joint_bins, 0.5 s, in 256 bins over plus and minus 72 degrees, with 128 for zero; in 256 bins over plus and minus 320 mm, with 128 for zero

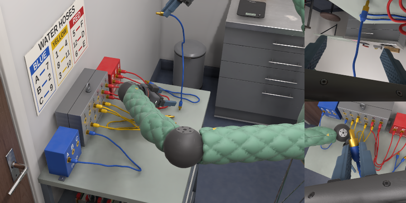R joints 142 43 -114 113 101 -57 44, 734 -96 512, 60 30 -74, 45 -89 0, 14. L joints 98 26 -111 89 -18 67 -99, 719 -78 127, -61 -63 -49, 71 -70 1, 90. Torso joints 629. Base. Camera 501 1300 1238, 15 -76 -63, -98 -20 1

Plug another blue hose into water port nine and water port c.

128 128 128 128 128 128 128 0 122 126 126 136 124 103 126 94 128 128 128 128
